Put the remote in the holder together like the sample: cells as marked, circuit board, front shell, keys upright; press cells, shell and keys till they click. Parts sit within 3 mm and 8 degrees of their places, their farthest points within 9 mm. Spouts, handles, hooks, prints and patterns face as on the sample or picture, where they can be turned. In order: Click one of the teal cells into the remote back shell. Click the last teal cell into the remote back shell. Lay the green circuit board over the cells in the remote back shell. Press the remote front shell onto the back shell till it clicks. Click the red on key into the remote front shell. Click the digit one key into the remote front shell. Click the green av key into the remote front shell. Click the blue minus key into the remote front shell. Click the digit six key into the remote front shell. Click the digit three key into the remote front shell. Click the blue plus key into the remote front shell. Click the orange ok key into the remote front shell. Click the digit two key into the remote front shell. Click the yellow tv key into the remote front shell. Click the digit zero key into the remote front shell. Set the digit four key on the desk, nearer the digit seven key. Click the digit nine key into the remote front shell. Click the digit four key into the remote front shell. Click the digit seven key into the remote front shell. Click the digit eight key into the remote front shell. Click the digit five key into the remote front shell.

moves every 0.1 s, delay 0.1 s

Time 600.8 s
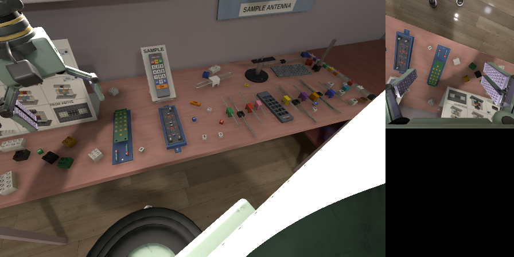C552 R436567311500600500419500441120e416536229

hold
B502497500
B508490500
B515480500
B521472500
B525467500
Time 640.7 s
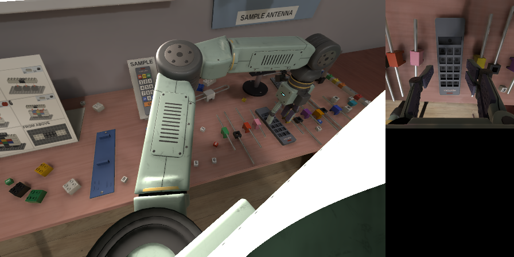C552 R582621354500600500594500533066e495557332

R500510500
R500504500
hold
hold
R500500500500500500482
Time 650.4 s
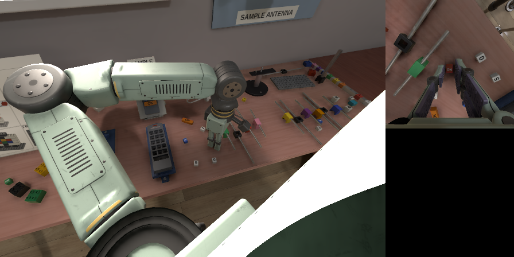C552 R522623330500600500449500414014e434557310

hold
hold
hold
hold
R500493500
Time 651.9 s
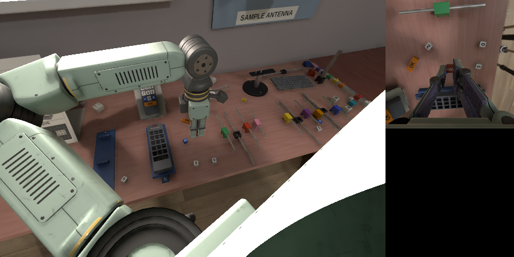C552 R500609333500600500536500407013e419551289

R463500505500455500500e484502472
R462500505500455501500e488492470
R461500505500454501500e490493470
R462500505500454500500e488505475
R463501505500455500500e490506478
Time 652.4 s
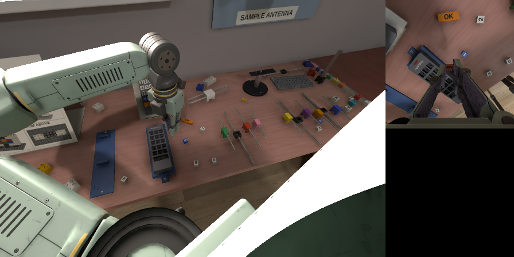C552 R480609335501600500594500465013e412551274

R464501505500457501500e494497478
R468502504500461501500
R480506502500475500500
R491511501500489500500
R498509500500497500500
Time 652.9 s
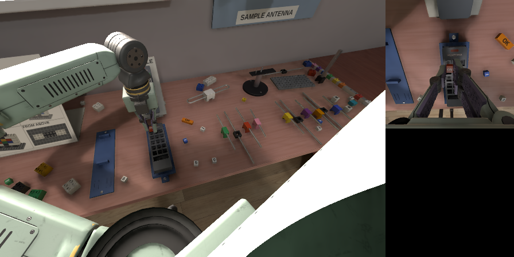C552 R465611337501600500596499527013e410551265

hold
hold
hold
R500502501
R500504501
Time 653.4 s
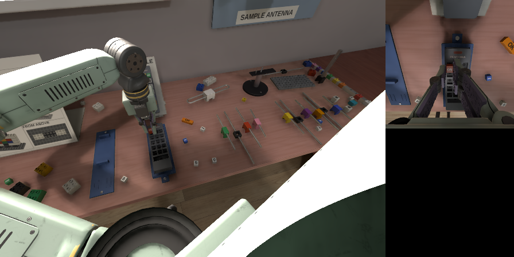C552 R465613337501600500596499529013e410551265

R500505501
R501504500
R501505500
R500506500
R500507500
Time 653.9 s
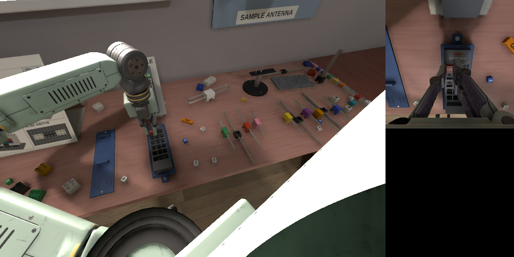C552 R465616337501600500596499528013e409552266

R500506500
hold
R500504500500500500500
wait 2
R500502500
R500500500500500500510
R500500500500500500506
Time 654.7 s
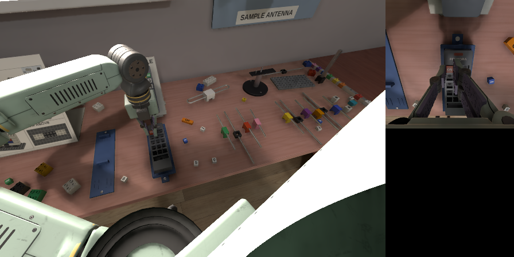C552 R465616337500600500596500528014e409552266

hold
hold
R499499500
R499493501
R496487502499502500507
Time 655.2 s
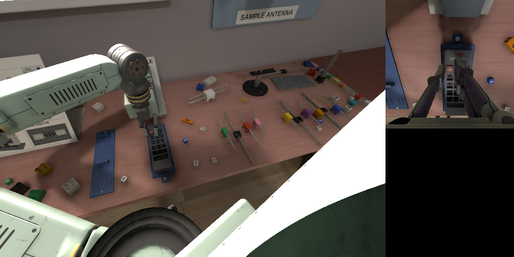C552 R465615338500600500596500528019e410552266

R484488509498511500500
R470492517496520501500
R455496526494529502500
R446498531493536503500
R442501532492538504500
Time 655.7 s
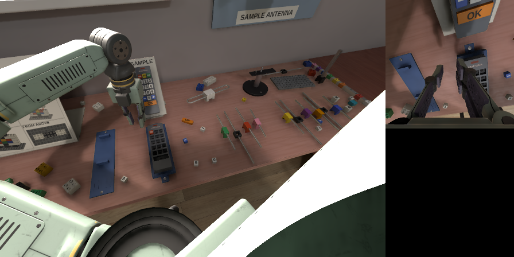C552 R447611348497600492599502488026e410555271

R441501533493539505500
R440501534494540506500
R439500534495540507500
R440499534497540508500
R440499534498540509500
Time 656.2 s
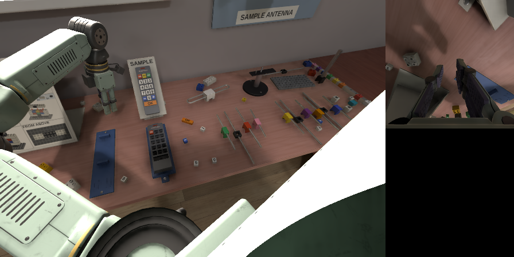C552 R412611367479597490561505421026e414558282

R439500535499541510500
R441500535500539510500
R449501530501534508500
R460503524501527507500
R473508515501517505500
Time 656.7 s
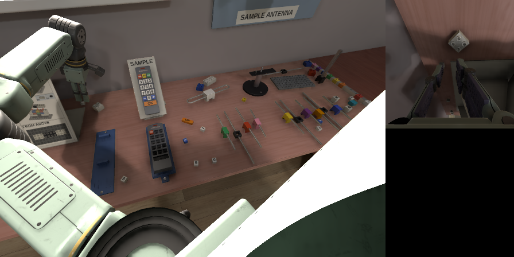C552 R388612381466594505508508401026e416561288

R485511508
R495507504502502501500
hold
R500500500
hold
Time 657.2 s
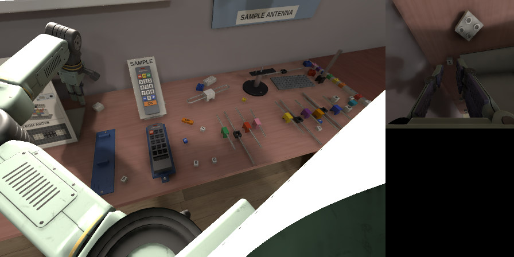C552 R384615383464593509501510400026e415563288

hold
hold
R498506501
R495512501
R494516501
R494515501
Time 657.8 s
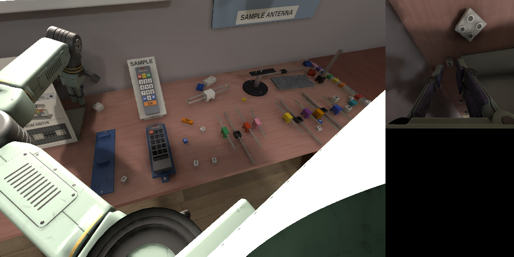C552 R382619383464593509501510400026e415565288

R495512501
R497509501
R499505501
hold
hold
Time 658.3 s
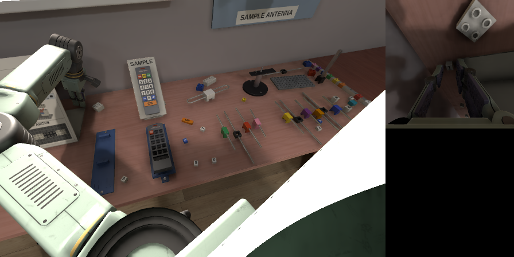C552 R381622384464593509501510401026e415567289

R499503500500500500482
hold
hold
R500501500
hold
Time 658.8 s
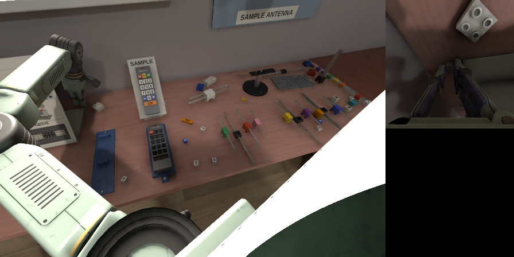C552 R380623383464593509501510400013e415567289

hold
hold
R500500500500500500494
hold
hold
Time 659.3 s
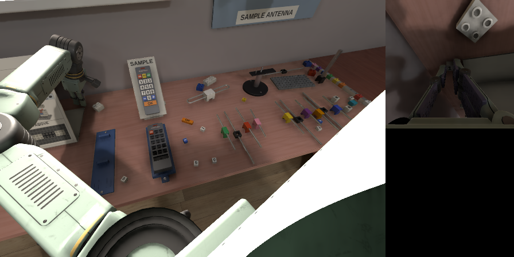C552 R380623383464593509501510400013e414567288

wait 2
R502494500
R505487499
R512476496
R520470492
R535476484
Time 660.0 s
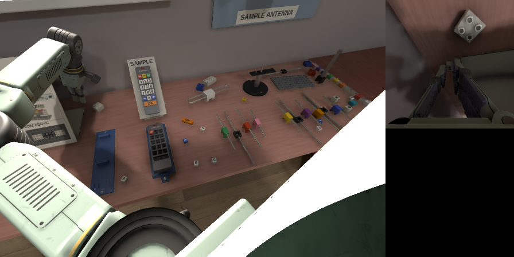C552 R385614382464593509501510401013e414562286

R549488475
R556497470
R556500469498500499500e494493482
R559501469
R557501469
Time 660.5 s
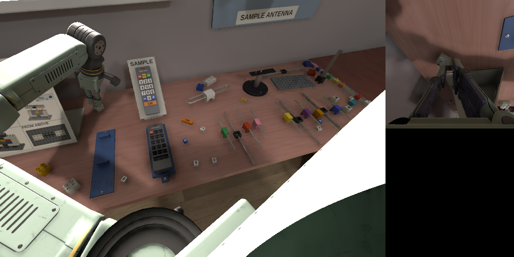C552 R414611367463593509501510400013e411555275

R556501469
R558501469
R559501470
R560500472
R561500474
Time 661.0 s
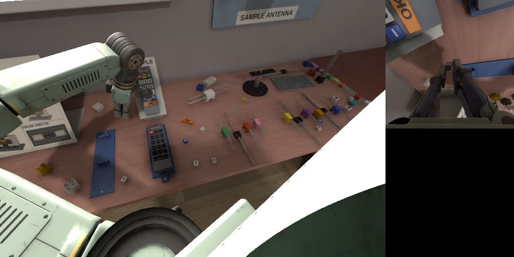C552 R447611350463593509501510400013e413550274

R561501477498500499500
R561501479
R563500480
R564500482
R564500484e531494541
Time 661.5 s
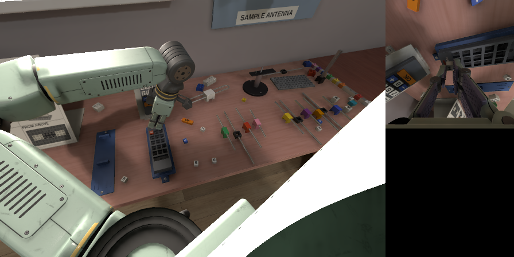C552 R477611340463593508501508400013e423545289

R563501486499499499500
R564501486
R564500486
R564500486
R560500488e548506537
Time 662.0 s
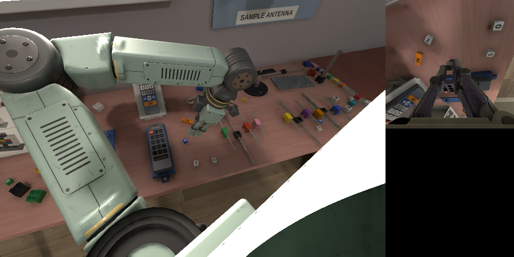C552 R510611333463593507501508400013e445541310

R554502489499500499500e543517535
R533513493e527519524
R509524498
R496525500
R494520501
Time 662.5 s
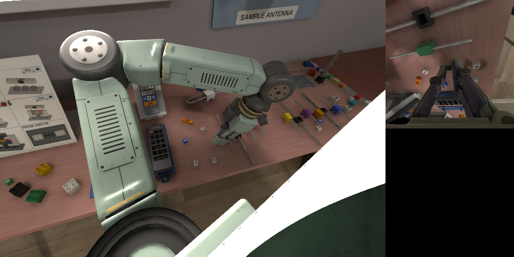C552 R524620330464593506502507400013e457548321

R496513501
R498508500
R500504500
R500501500500500500510
hold
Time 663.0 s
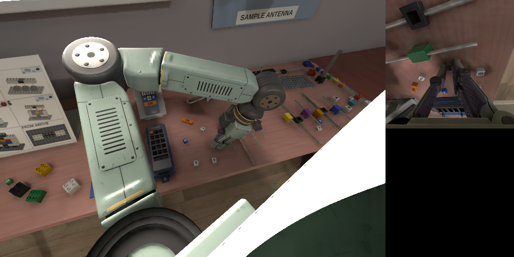C552 R523623330464593506502507400013e456550321

hold
hold
hold
hold
R502496500
R504491500
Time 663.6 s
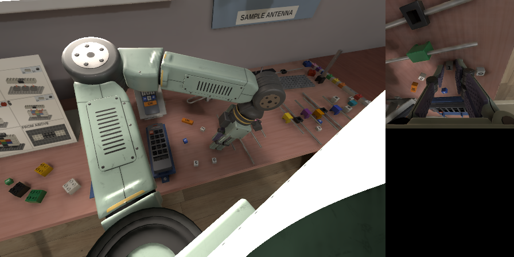C552 R523622330464593506502507400023e456550321

R506483499500501497500
R505479499499500493500
R499485500497500483500
R494494501495500475500
R492499502496501477500
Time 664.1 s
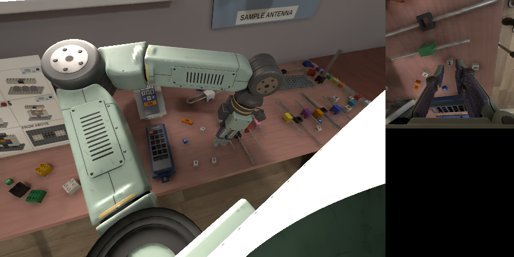C552 R523615330490600502502502400023e443553315

R495500502497501485500
R498500501499500493500
hold
R500500500500500500500
hold
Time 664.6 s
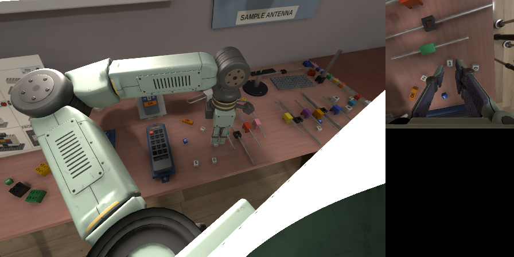C552 R522615330500600500502500400023e434560311

hold
R500505500
R500510499
R500515499500499500500
R500517500
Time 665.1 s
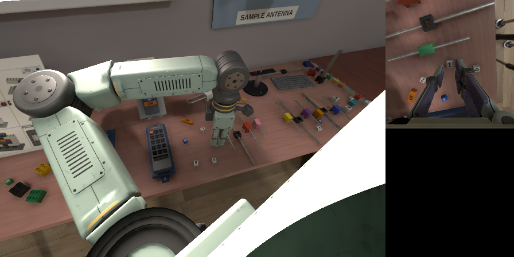C552 R523618330500600500502500400023e434561311

R501514500
R501509500
R500504500
hold
hold
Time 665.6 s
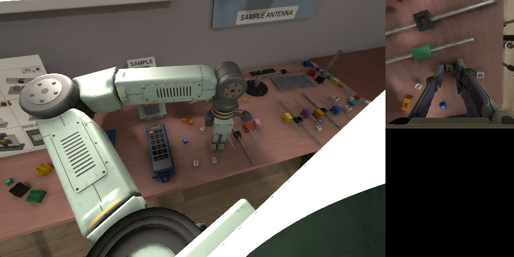C552 R523623330500600500503500400023e434563311

R500500500500500500485
hold
hold
hold
hold
hold
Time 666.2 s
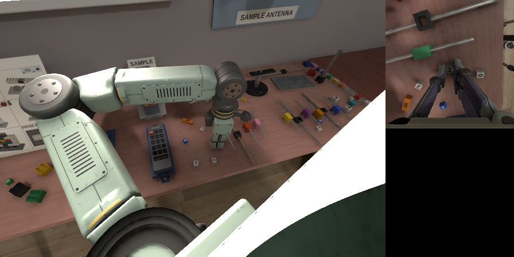C552 R523623330500600500503500400013e434563311

R500500500500500500494
hold
hold
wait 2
R500494500
R500487500
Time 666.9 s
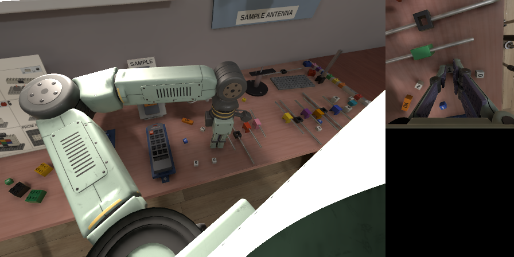C552 R523622330500600500503500400013e434563311

R499475500500499500500
R495468500500495500500
R480473501500482500500
R465484502499468500500e474491471
R456493502499459500500
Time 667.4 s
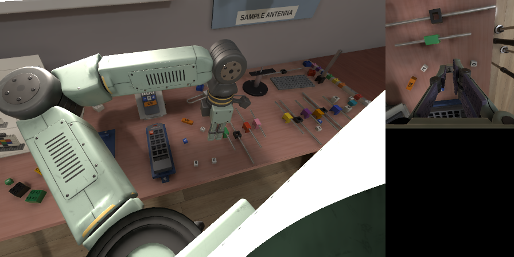C552 R515610331500600500527500404013e429556304

R454499502500457500500
R455500501500457501500
R454500501500457501500
R455500502500458500500
R454500502500457500500
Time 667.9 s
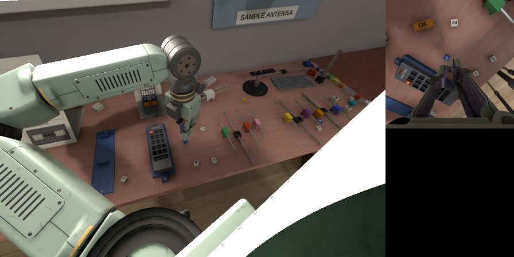C552 R490609331500600500588500452013e415552281

R454500502500457500500
R454501502499458501500
R459502502500462501500e492498470
R467503501500469501500e490514482
R480507501500481500500e491518491
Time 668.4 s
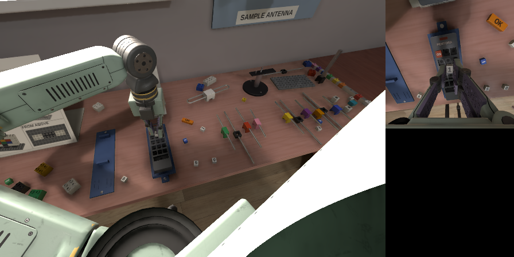C552 R467610332500600500597500525013e409552264

R492510501500492500500e496511498
R499508500
hold
hold
hold
R500502501500502500500
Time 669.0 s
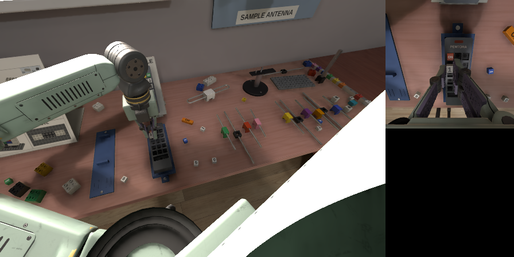C552 R466612332500600500596500528013e408555263

R500504501500503500500
R501505501
R501504500
R500505500
R499506500
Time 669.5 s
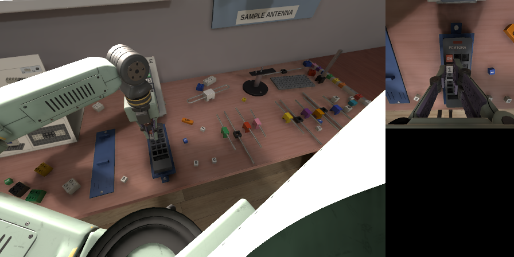C552 R467614333500600500597500526013e408556264

R499509500
R499511500
hold
hold
R500502500
R500500500500500500510
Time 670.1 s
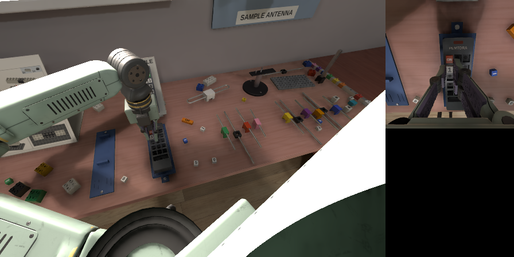C552 R466616332500600500597500526013e407556264

R500500500500500500506
hold
hold
R501499501
R500494500
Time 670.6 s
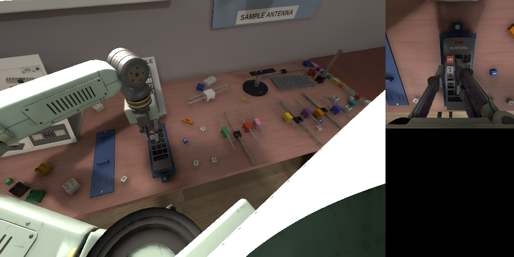C552 R466616332500600500597500526019e408556264

R497489499500502500505
R485487495500510501500
R471490490500520501500
R457495485500530500500
R447498482500537500500
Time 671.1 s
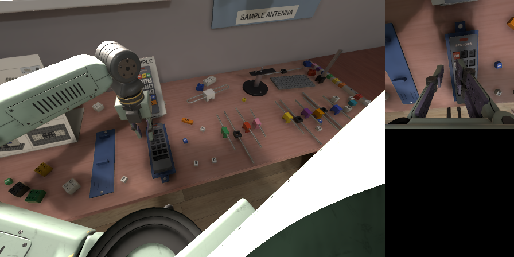C552 R455611328500600500600500499024e405559254

R442500480500540500500e494516452
R440501479499542500500e498510454
R439500479499543501500e503499457
R438500479500544501500e504502459
R438500478500543501500e507496464
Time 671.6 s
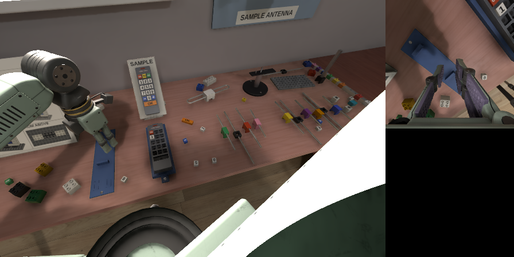C552 R423611317500600500571500430024e405565230

R440500479500542501500e506500471
R440500480500543501500e504506478
R440501480500543500500e505498482
R440501479500543501500e504498488
R440499479500542501500e502503492
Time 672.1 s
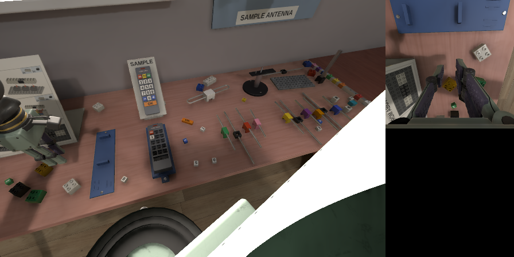C552 R394611307501600500509500400024e407565218

R441500480500541501500
R443501481500540501500
R450502484500536501500
R461503488500528501500
R476507493500517502500
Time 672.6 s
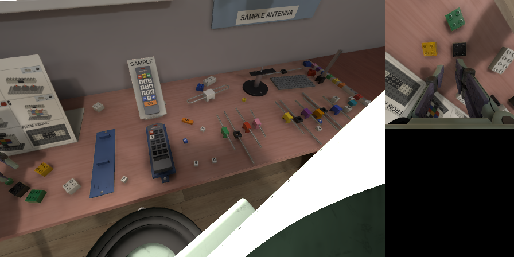C552 R366612296501600500444501417024e407569218

R489511498500509501500
R498508501
R500503501
hold
hold
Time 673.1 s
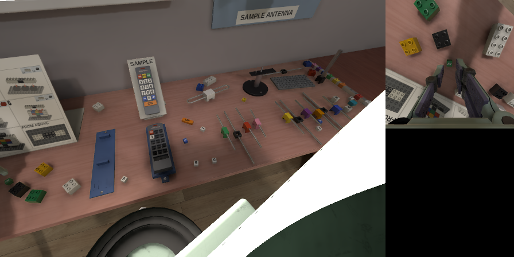C552 R361615295501600500434501425024e406570219

hold
R500505501500501501497
R500510501
R501515500500502500500
R500517500
